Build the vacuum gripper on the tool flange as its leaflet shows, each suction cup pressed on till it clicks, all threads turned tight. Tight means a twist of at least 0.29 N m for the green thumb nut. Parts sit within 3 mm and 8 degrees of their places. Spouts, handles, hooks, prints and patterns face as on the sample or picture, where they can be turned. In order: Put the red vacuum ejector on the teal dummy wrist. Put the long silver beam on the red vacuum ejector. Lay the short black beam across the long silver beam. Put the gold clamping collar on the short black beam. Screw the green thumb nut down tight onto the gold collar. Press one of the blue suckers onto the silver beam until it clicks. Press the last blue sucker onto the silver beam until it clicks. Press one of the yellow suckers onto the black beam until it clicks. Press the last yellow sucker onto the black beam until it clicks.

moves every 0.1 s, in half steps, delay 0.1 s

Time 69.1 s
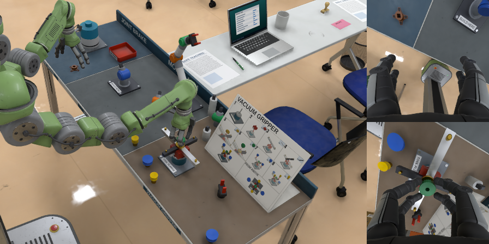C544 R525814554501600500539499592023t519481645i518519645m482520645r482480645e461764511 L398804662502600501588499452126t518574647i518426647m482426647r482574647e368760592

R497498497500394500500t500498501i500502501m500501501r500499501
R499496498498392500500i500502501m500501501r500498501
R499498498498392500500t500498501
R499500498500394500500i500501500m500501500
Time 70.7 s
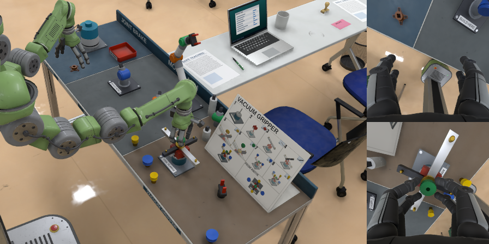C544 R525814554500600500465500407028t519478647i518522646m482522646r482478646e461758510 L398804662502600501588499452126t518574647i518426647m482426647r482574647e368760592

R499498498500392500500
R499498496500392500500
R497500497500394500500
R499498498500394500500
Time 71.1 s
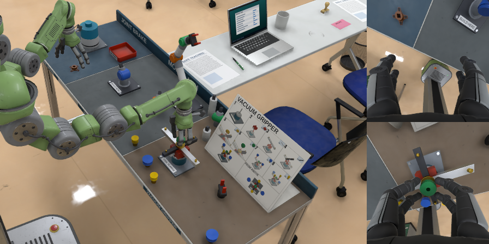C544 R525814554500600500542500409028t519478647i518522646m482522646r482478646e461755510 L398804662502600501588499452126t518574647i518426647m482426647r482574647e368760592

R499498498500392500500
R499498496500410500500
R499502496500438500500
R499500496500466500500
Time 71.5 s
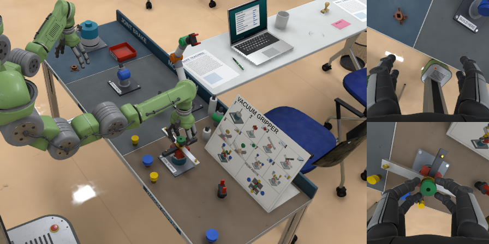C544 R525814554500600500591500458028t519478647i518522646m482522646r482478646e461752510 L398804662502600501588499452126t518574647i518426647m482426647r482574647e368760592

hold
hold
R499498498500504500500t500502499
R499498498500516500500t500506499i500496500m500496500r500504500
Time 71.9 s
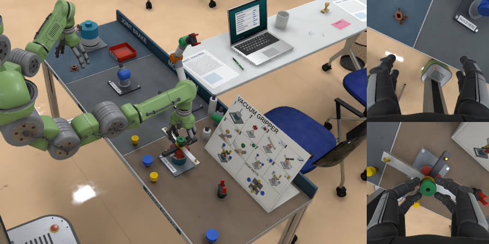C544 R525815554500600500594500467028t519478647i518522646m482522646r482478646e461751510 L398804662502600501588499452126t518574647i518426647m482426647r482574647e368760592

R499498498502532499500
R499500498502552499500i500496500m500496500r500504500
R499500496500570500500t500503500i500496500m500496500r500504500
R499498496500586500500t500501499i500497499m500497499r500502499
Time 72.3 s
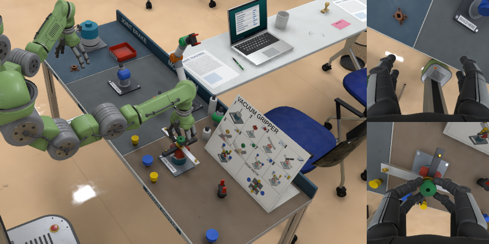C544 R525815554501600500581500441019t519483646i518518646m482518646r482482646e460753510 L398804662502600501588499452126t518574647i518426647m482426647r482574647e368760592

R499498498500600500500t500507498i500491497m500490497r500509497
R499498498500606500500t500511495i500484493m500484493r500516493
R499498498500608500500t500513495i500484493m500483493r500516493
R499498498500610500500
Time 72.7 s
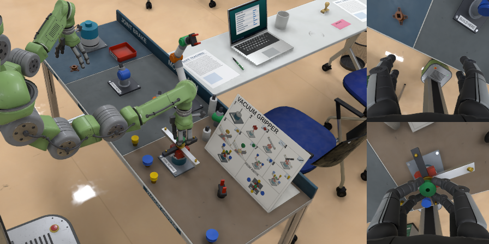C544 R525815554500600500520500402013t519485645i518514645m482515645r482485645e461755510 L398804662502600501588499452126t518574647i518426647m482426647r482574647e368760592

R499496498500610500500
R499496498500608498500t499510496
R499496498500608498500
R499496498502608500500
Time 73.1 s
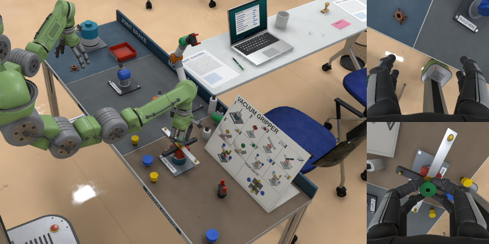C544 R525815554500600500444500417012t519486645i518514645m482514645r482486645e461758510 L398804662502600501588499452126t518574647i518426647m482426647r482574647e368760592

R499496498502608500500
R499496498500608500500
R499496498500610500500
R499496498500608500500
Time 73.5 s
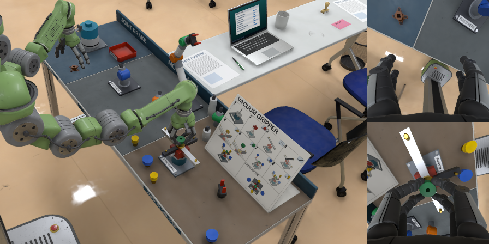C544 R525815554500600500401500483013t519486645i518514645m482514645r482486645e461760510 L398804662502600501588499452126t518574647i518426647m482426647r482574647e368760592

R499496498500608500500
R499496498500608500500
R499496498500608500500
R499496498500608498500
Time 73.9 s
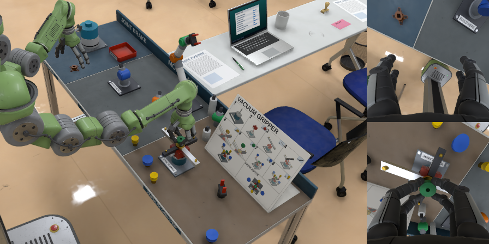C544 R525815554500600500419500559013t519486645i518514645m482514645r482486645e461762511 L398804662502600501588499452126t518574647i518426647m482426647r482574647e368760592

R499496498500610498500
R499496498502608500500
R499496498502608500500
R499496498500608500500
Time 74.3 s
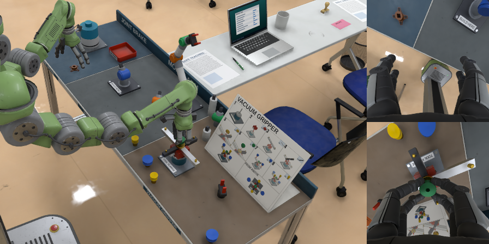C544 R525815554500600500486500599013t519486645i518514645m482514645r482486645e462764511 L398804662502600501588499452126t518574647i518426647m482426647r482574647e368760592

R499496498500608500500
R499496498500608500500
R499494498500608498500
R499494498500610498500
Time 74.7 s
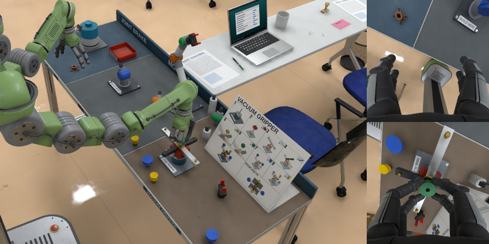C544 R525815554500600500561500579013t519486645i518514645m482514645r482486645e462764511 L398804662502600501588499452126t518574647i518426647m482426647r482574647e368760592

R499496498502610500500
R499494498502608500500
R499494498500600500500
R499494498500564498500
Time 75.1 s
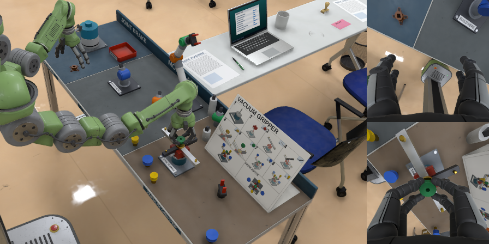C544 R525815554500600500599500511013t519486645i518514645m482514645r482486645e462765511 L398804662502600501588499452126t518574647i518426647m482426647r482574647e368760592

R499494498500524498500t499511495i500486495r500514495
hold
Rt500507497i500492497m500491496r500508497
R499496498500498500500t500506498i500494498m500493498r500506498
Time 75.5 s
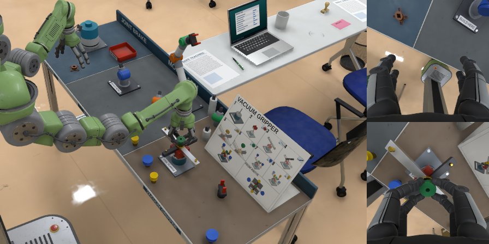C544 R525815554500600500600500492013t519486645i518514645m482514645r482485645e462765511 L398804662502600501588499452126t518574647i518426647m482426647r482574647e368760592

R499496498500492500500t500502499i500498499m500498499r500502499
R497496497500482500500t499500500i500500499m500501500r500500499
R497496497500462500500t500499500i500501500r500499500
R499496498500440500500t500498500i500501500m500502500r500499500
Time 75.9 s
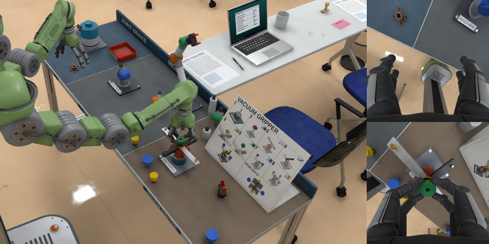C544 R525815554500600500600500502016t519485646i518516646m482516646r482484645e462765511 L398804662502600501588499452126t518574647i518426647m482426647r482574647e368760592

R499496498500418500500t500497500i500502500m500502500r500498500
R497498495500400500500t500497500i500503500m500503500r500498500
R497500495500392500500t500497500m500503500r500499499
R497502497500390500500
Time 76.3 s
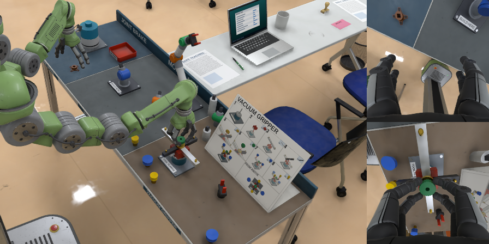C544 R525814554500600500573499569022t519481646i518519646m482519646r482481646e462765511 L398804662502600501588499452126t518574647i518426647m482426647r482574647e368760592

R499500498500388500500t500498500i500502500m500502500r500499500
R499498498498390500500i500502501m500502501r500498501
R499498496498390500500t499498501i500502501
R497498497500390500500i500502501m500502501r500498501
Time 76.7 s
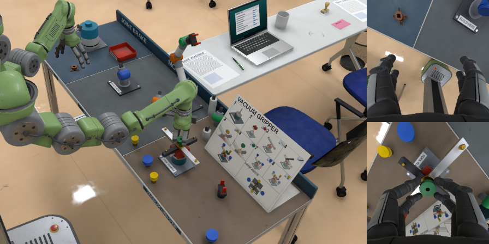C544 R525815554501600500510500600026t519479646i518521646m482521646r482479646e462764511 L398804662502600501588499452126t518574647i518426647m482426647r482574647e368760592

R497498497500388500500
R499498498500390500500
R499500498500390500500
R499498496500390500500
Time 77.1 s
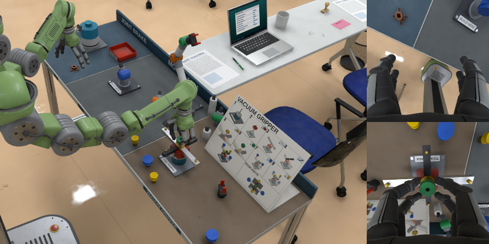C544 R525815554500600500434500575028t518478647i518522647m482522647r482478646e461763511 L398804662502600501588499452126t518574647i518426647m482426647r482574647e368760592

R499498496500390500500
R499498498500388500500
R497498497500390500500
R497498497500390500500
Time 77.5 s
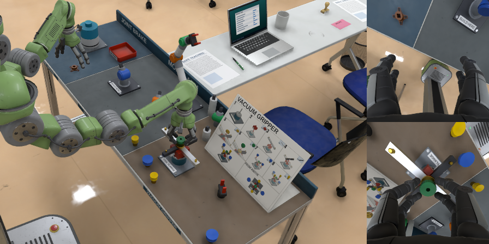C544 R525815554500600500400500503028t518478647i518522647m482522647r482478646e461761510 L398804662502600501588499452126t518574647i518426647m482426647r482574647e368760592

R499498498500390500500
R499498498500390498500
R499498498500390498500
R499498498500388500500
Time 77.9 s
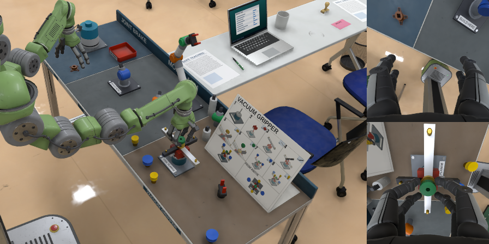C544 R525815554500600500437500422028t518478647i518522647m482522647r482478647e461759510 L398804662502600501588499452126t518574647i518426647m482426647r482574647e368760592

R499498498500388500500
R499498496500390500500
R497498495500390500500
R499498498500390500500
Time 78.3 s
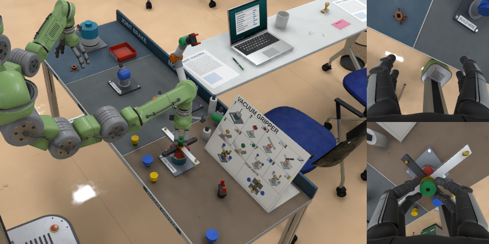C544 R525814554500600500514500401028t518478647i518522647m482522647r482478647e461756510 L398804662502600501588499452126t518574647i518426647m482426647r482574647e368760592

R499500498500390500500
R499498498500390500500
R497498495500390500500
R499498498500396500500
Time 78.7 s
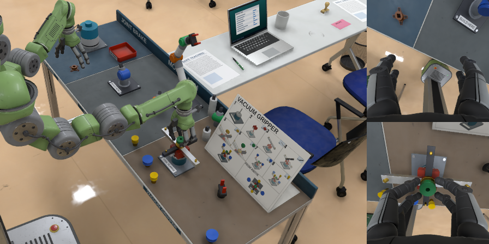C544 R525815554500600500575500434028t518478647i518522647m482522647r482478647e461753510 L398804662502600501588499452126t518574647i518426647m482426647r482574647e368760592

R499498498500434500500
hold
hold
hold
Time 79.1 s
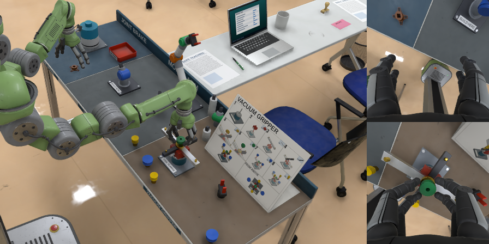C544 R525815554500600500595500468028t518478647i518522647m482522647r482478647e461751510 L398804662502600501588499452126t518574647i518426647m482426647r482574647e368760592

R499498498502516500500t500506500i500495500m500495500r500505500
R499498498502534500500
R497500495500552500500t500506500i500494500m500495500r500505500
R499498496500570500500t500502499i500498499m500498499r500502499
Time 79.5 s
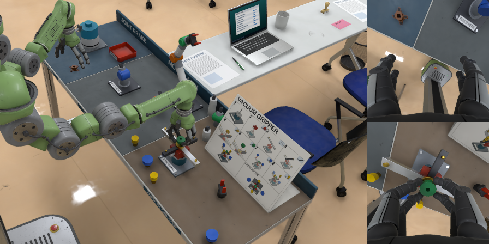C544 R525815554500600500588500453020t518483647i518518647m482518647r482482647e461752510 L398804662502600501588499452126t518574647i518426647m482426647r482574647e368760592

R499498498500588500500t500506497i500493497m500492497r500507497
R499498498500600500500t500510496i500487495m500487495r500512495
R499498498500606498500t500511496i500486495m500485495r500513495
R499496498500608498500t500512496i500485494m500484494r500514495
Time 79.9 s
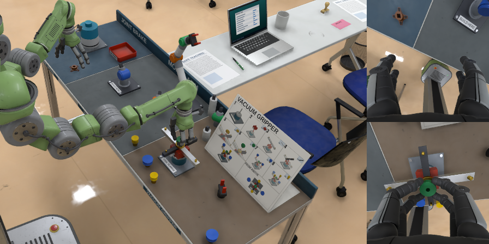C544 R525815554500600500531500405014t518484646i518515646m482516646r482485645e461755510 L398804662502600501588499452126t518574647i518426647m482426647r482574647e368760592

R499496498500608500500t500513495i500484493m500483493r500515494
R499496498500610500500i500484493m500483493r500516494
R499496496500610500500
R499496498500610500500i500483493
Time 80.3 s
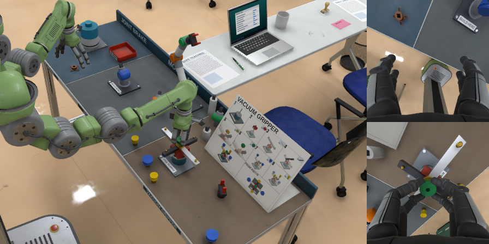C544 R525815554500600500462500407012t519486646i518514645m482515646r482486645e461757510 L398804662502600501588499452126t518574647i518426647m482426647r482574647e368760592

R499496498500608498500
R499496498500608498500
R499496498500608500500
R499496498502608500500
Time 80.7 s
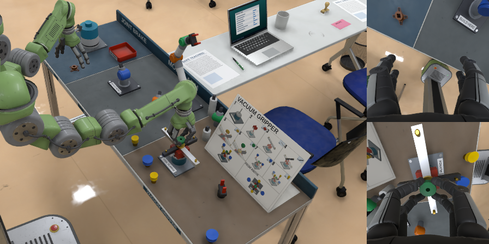C544 R525815554500600500407500463012t519486646i518514646m482515646r482486645e461760510 L398804662502600501588499452126t518574647i518426647m482426647r482574647e368760592

R499496498502608500500
R499496498500610500500
R499496498500610500500
R499496498500608500500
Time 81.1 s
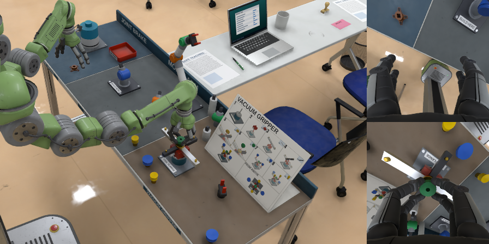C544 R525815554500600500409500541012t519486646i518514646m482515646r482486645e461762510 L398804662502600501588499452126t518574647i518426647m482426647r482574647e368760592

R499496498500608500500
R499496498500608500500
R499496498500610500500
R499496498500610500500i500485493m500484493
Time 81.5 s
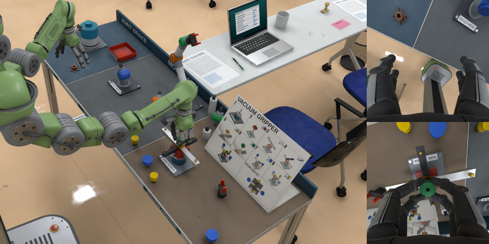C544 R525815554500600500466500594012t519486646i518514646m482515646r482486645e461763511 L398804662502600501588499452126t518574647i518426647m482426647r482574647e368760592

R499496498500608500500
R499496498502608499500
R499496498502610499500
R499494498500608500500
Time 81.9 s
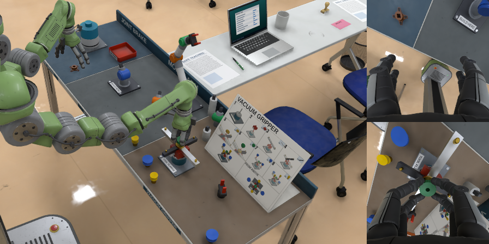C544 R525815554500600500545500589012t519486646i518514645m482515646r482486645e462764511 L398804662502600501588499452126t518574647i518426647m482426647r482574647e368760592

R499494498500608500500
R499496498502608500500
R497494497502608500500
R497494497500602500500
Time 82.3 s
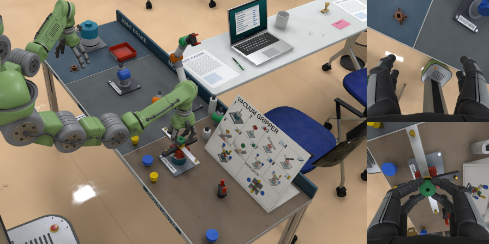C544 R525815554500600500595500531012t519486646i518514645m482515646r482486645e462765511 L398804662502600501588499452126t518574647i518426647m482426647r482574647e368760592

R499494498500566498500
R499494498500524498500
hold
Rt499507497i500490496m500490496r500509496
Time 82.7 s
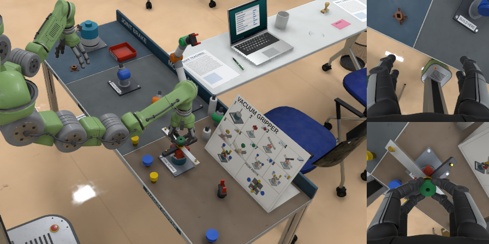C544 R525815554500600500600500492012t519486646i518514645m482515646r482486645e462765511 L398804662502600501588499452126t518574647i518426647m482426647r482574647e368760592

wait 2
Rm500489496r500511496
R497492497
hold
R499492498t500509496i500488495m500487495r500512495
Rt500508497i500489496m500488496r500511496
Ri500488495m500487495r500512495
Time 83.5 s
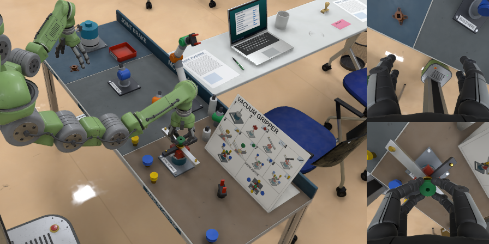C544 R525815554500600500600500492013t519486646i518514646m482515646r482486646e462765511 L398804662502600501588499452126t518574647i518426647m482426647r482574647e368760592

R497492497500498500500i500489496m500489495r500510496
R497492497500490500500t499502499i500496498m500495498r500504498
R499492498500474500500t499495500i500504500m500504500r500496500
R497492497500454500500t499492501i500508501m500507501r500493501
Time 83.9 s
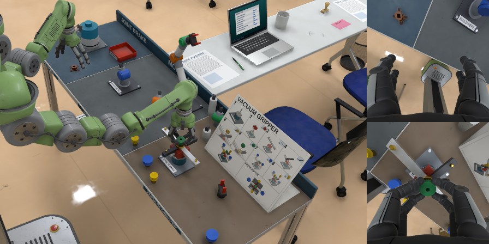C544 R525815554500600500600500498014t519485646i518515646m482515646r482485646e462765511 L398804662502600501588499452126t518574647i518426647m482426647r482574647e368760592

R497492497500432500500t499492501i500508501m500507501r500493501
R495500497500412500500m500505500r500495500
R497502497500398500500t500499500i500502500m500502500r500498500
R499502496500394500500
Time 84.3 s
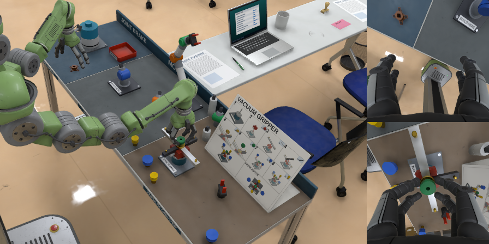C544 R525814554501600500586499550030t518477647i518522647m482522647r482477646e462765511 L398804662502600501588499452126t518574647i518426647m482426647r482574647e368760592

R499500496500392502500
R499500496500392502500
R499498498500394500500
R497498497500394500500
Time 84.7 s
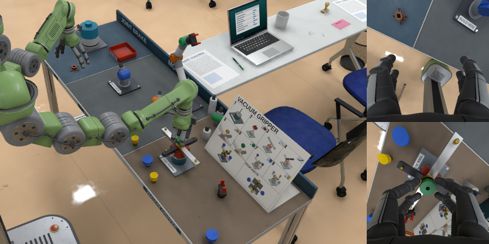C544 R525814554500600500525500597029t518478647i518522647m482522647r482477646e462764511 L398804662502600501588499452126t518574647i518426647m482426647r482574647e368760592

R497498497500392500500
R499498498500392500500
R499498498500392500500
R499498498500392500500
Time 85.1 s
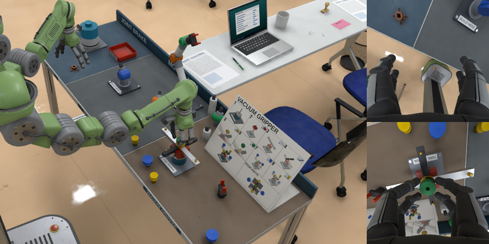C544 R525814554500600500439500580029t518478647i518522647m482522647r482477646e462762511 L398804662502600501588499452126t518574647i518426647m482426647r482574647e368760592

R497500497500392500500
R499498498500392500500
R499498498500394500500
R499498496500394500500
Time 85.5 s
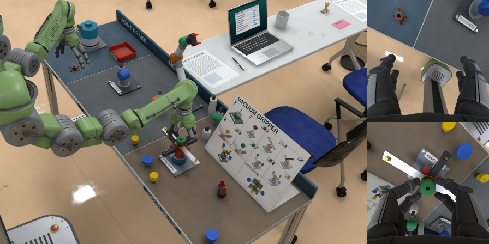C544 R525814554500600500401500512029t518478647i518522647m482522647r482477646e462760511 L398804662502600501588499452126t518574647i518426647m482426647r482574647e368760592

R497498495500392500500
R499498498500392498500
R499498498500392498500
R497498497500392500500
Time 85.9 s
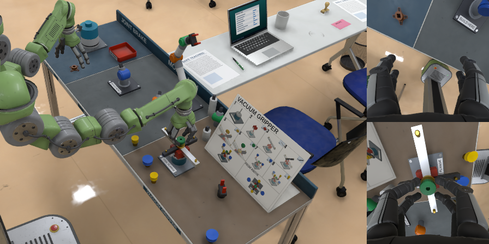C544 R525814554501600500416500446029t518478647i518522647m482522647r482477646e461759510 L398804662502600501588499452126t518574647i518426647m482426647r482574647e368760592

R499498498500394500500
R499498498500394500500
R499498496500392500500
R499498496500392500500
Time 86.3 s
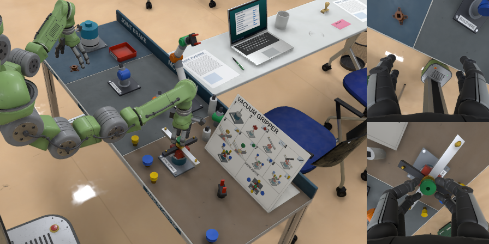C544 R525814554500600500479500402029t518478647i518522647m482522647r482477646e461757510 L398804662502600501588499452126t518574647i518426647m482426647r482574647e368760592

R499500498500392500500
R499498498500392500500
R497498497500392500500
R499498498500394500500
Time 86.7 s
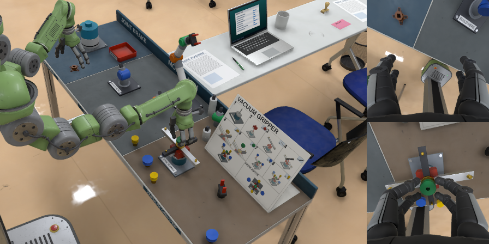C544 R525814554500600500556500417029t518478647i518522647m482522647r482477646e461754510 L398804662502600501588499452126t518574647i518426647m482426647r482574647e368760592

R499500498500406500500
R499500498500432500500
R499502496500460500500
hold
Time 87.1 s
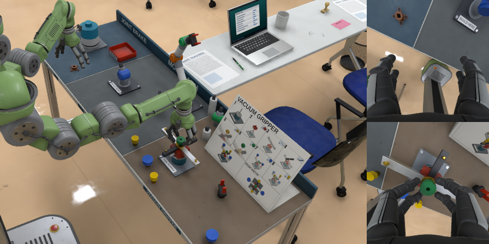C544 R525814554500600500593500463029t518478647i518522647m482522647r482477646e461751510 L398804662502600501588499452126t518574647i518426647m482426647r482574647e368760592

hold
hold
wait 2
R497502497
hold
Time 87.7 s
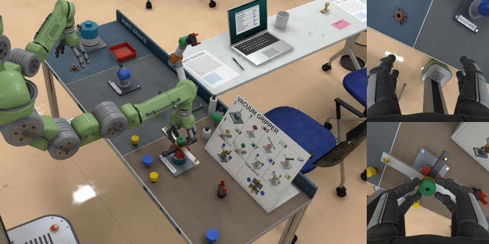C544 R525815554500600500594500467029t518478647i518522647m482522647r482477646e461751510 L398804662502600501588499452126t518574647i518426647m482426647r482574647e368760592

hold
hold
R499498498500514500500t500506500i500495500m500495500r500505500
R499498498500532500500
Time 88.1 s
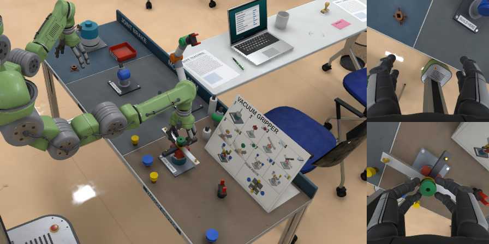C544 R525815554500600500594500465029t518478647i518522647m482522647r482477646e461752510 L398804662502600501588499452126t518574647i518426647m482426647r482574647e368760592

R499498498502552500500t500506500i500495500m500495500
R499500498502570500500i500495500m500495500r500505500
R499500496500588500500t500504498i500496498m500495498r500504498
R497498495500600500500t500508497i500490496m500489496r500510496
